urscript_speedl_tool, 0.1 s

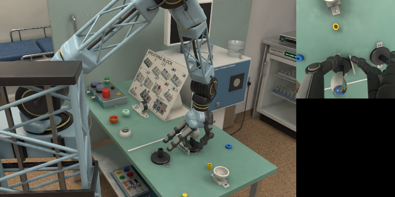R 204 731 1022, -5 100 -3, -98 -6 -21, 28, tips 0 -26 176, 30 124 157, 0 26 178, -30 125 157. Base. Camera 790, 0 45 89, 100 0 0

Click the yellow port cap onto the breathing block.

speedl(in_tool([0.111, -0.020, -0.101, -0.14, 0.87, 0.53]), a=5)
rq_move(202)
set_thumb([0.000, 0.000, 0.000])
set_index([0.000, 0.000, 0.000])
set_middle([0.000, -0.012, 0.002])
set_ring([0.000, 0.000, 0.000])
set_base([0.000, 0.000, 0.00])
